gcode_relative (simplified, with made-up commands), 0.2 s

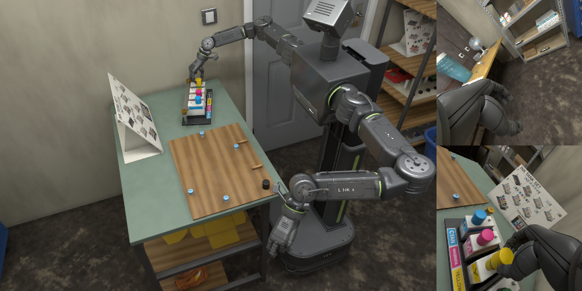R 426 -586 161, 0 0 -100, 97 26 0, 24, tips 13 18 104, 20 55 106, 5 53 105, -9 36 47, -18 35 42. L 471 487 231, 0 0 -100, -82 -57 0, 39, tips 13 -13 105, 20 -65 106, 6 -65 105, -9 -34 56, -18 -33 50. Base. Camera 733 930 1127, -18 -70 -69, -95 31 -7

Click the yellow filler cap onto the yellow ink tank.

T1 G91 G1 X-0.5 Y-0.2 Z-8.5 A0.0 B0.0 C0.0 S8.9
T2 G91 G1 X0.0 Y0.0 Z0.0 A0.0 B0.0 C0.0 S39.5
